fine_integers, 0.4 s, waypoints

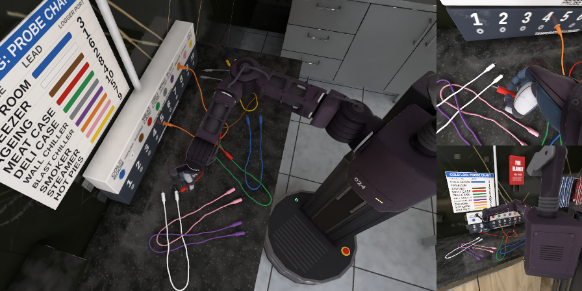R 493 -357 95, 34 45 -83, -7 -86 -50, 0, tips 13 30 90, 17 49 91, 5 38 53, -8 36 47, -18 35 43. Base. Camera 580 -41 903, -28 -41 -87, -79 61 -3
49286,-35717,9521,-25944,2196,-4362,6,1348,3043,9003,1665,4863,9145,546,3755,5259,-844,3577,4701,-1825,3542,4292,0,0,0

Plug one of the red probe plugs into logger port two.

50293,-39696,9063,-23748,7812,-5941,8,1603,4318,8290,1760,3533,8369,547,3680,5309,-886,3518,4742,-1782,3499,4298,-1,11,2
